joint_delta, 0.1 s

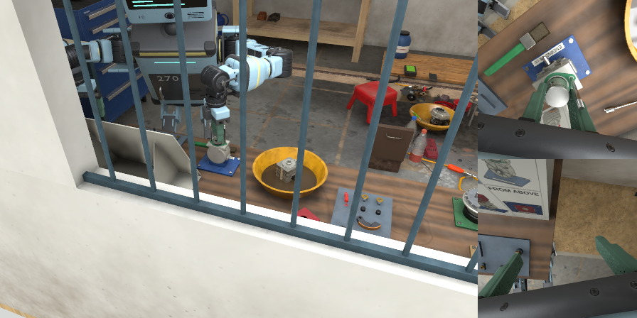R joints 139 54 -87 104 -76 104 -127, 495 -284 167, -1 -1 -100, 0 -100 1, 110. L joints 135 33 -90 84 99 -97 -14, 585 189 128, 0 0 -100, 91 42 0, 32. Torso joints 305. Base. Camera 1686 266 846, -80 0 -60, 0 100 -1

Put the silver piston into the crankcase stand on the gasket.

L499500500501500501500515 B500500500
